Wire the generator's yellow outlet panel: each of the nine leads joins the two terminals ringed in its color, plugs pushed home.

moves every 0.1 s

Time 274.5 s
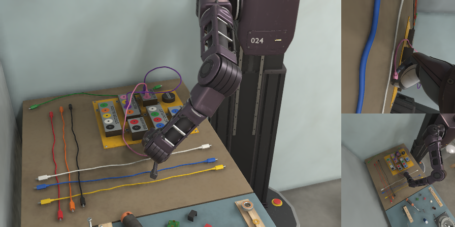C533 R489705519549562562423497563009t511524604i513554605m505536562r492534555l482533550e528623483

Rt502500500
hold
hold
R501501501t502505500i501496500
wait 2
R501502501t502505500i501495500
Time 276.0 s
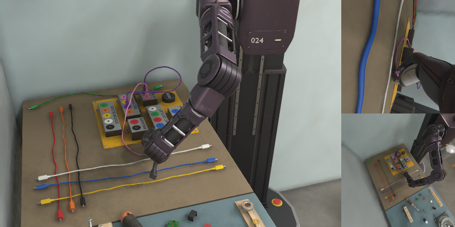C533 R489704519548561562423497563000t512533603i513552606m506537559r492534553l483533547e527623483

R502502500r500500498
Rm500500497r500500498l500500498
R502501500
R502499500t503523489i505472486m500500497r500500498l500500498
R502495500t503522489i505473487r500500498
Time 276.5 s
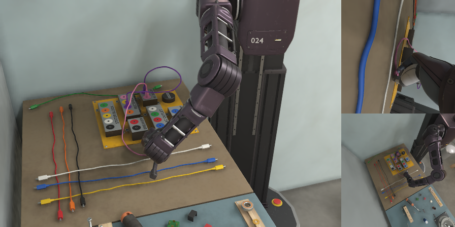C533 R489704519548561562423497563000t512533604i513551606m506537555r492534550l482533545e528623483

R502491500l500501498
R501489501t503519492i504476489m500501499r499501498
R501490501t501512496i502484494m500501499
R501493501t501509497i502487496m500501499l500501499
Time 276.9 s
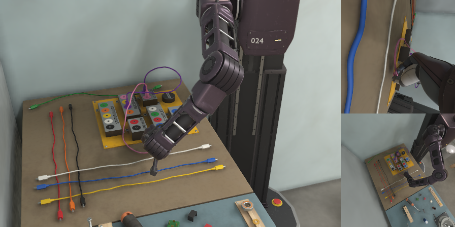C533 R489701519548562562423497563000t513531604i513550605m506537553r491534548l482534543e529620482

Ri502488496r500501499
Rt501511496
Rr500501500
hold
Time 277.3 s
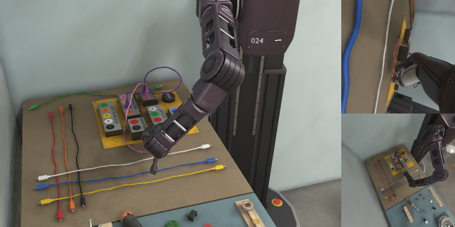C533 R489700519549562562423497563001t513530604i513550605m506538553r492535547l482535543e529620482

hold
R500497502499501500500
R499493503498502501500
R498486506496505503500
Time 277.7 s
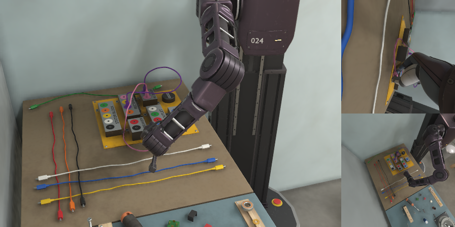C533 R489699520549563560424498565001t513530604i513550605m506538553r492536547l482535543e529619482

R497479510494508506500e495475495
R495473515492511508500e494470495
R493470518491513510500e496473497
R492468519491515511500t500514495i503486495r500501500e499475498
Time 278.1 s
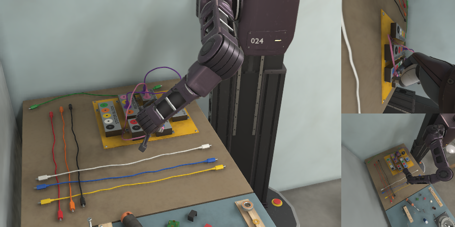C533 R487689525550574545435498576001t513530604i513550605m506538553r492536547l482535543e527609480

R493468518491515511500t499512496i502488496
R494469518492515511500e497477499
R493469518492515512500t501511496i501489496e493476501
R492472519493515513500e492475501
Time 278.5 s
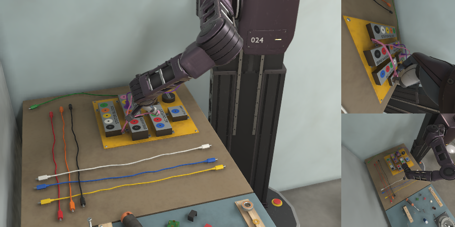C533 R484679530546584529449498586001t511530604i513550606m506538553r492536547l482535543e526599480

R493475521493515513500e486476503
R492481522494514513500e484479503
R491487524495515514500
R490491525496515514500
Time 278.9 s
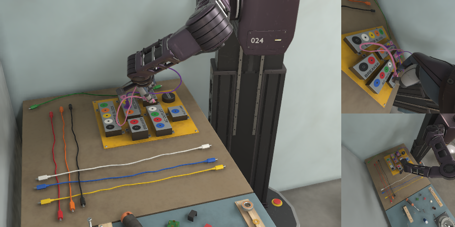C533 R479671539532594511471499596001t511530604i514550605m506538553r492536547l482535543e520590481

R490493526496515514500
R491494525497515514500
R491494525498515515500
R490494525499515515500e475492508
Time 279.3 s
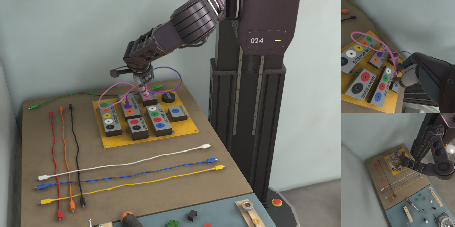C533 R475669548515599502490499600001t511530604i514550605m506538553r492536547l482535543e511587483

R490494525499515515500e473491510
R490495525500514515500
R491495525500515515500
R491495524501515514500
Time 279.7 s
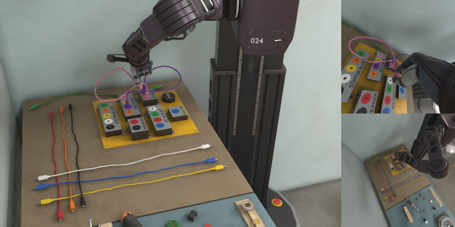C533 R470667557495600501511500599001t511530604i514550605m506538553r492536547l482535543e501584487

R491494524502515515500
R491495523503515515500
R491495523503515514500
R490495524504515514500e484509506
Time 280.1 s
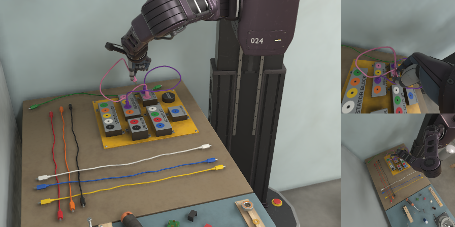C533 R465665566477597507530500595001t511530604i514550605m506538553r492536547l482535543e494585490

R490495524505515514500t502512496e485511506
R490498523506515514500
R490502522506514513500
R491511521507514512500
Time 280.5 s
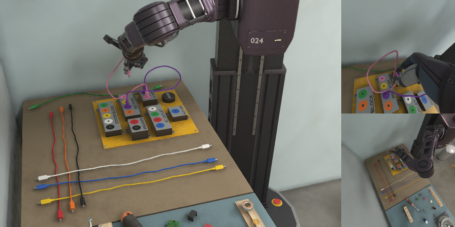C533 R461665576463591520548500588001t512530604i514550605m506538553r492536547l482535543e489591491

R491521520507513511500
R490530520507513511500
R490536519507512510500
R492536518507512509500t502515495i502487495
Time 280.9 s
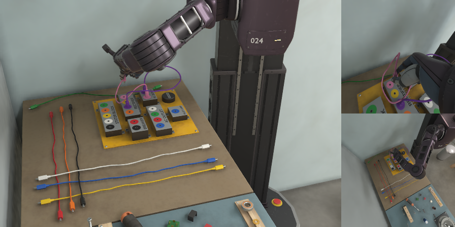C533 R457675583456583534561500579001t512530604i514550605m506538553r492536547l482535543e486610493

R494532515506510508500t502517494i502484494
R496522511504508506500t503519492i503482492
R498513507503505503500t503521491i504480491
R500506504501502501500t502519492i503482492
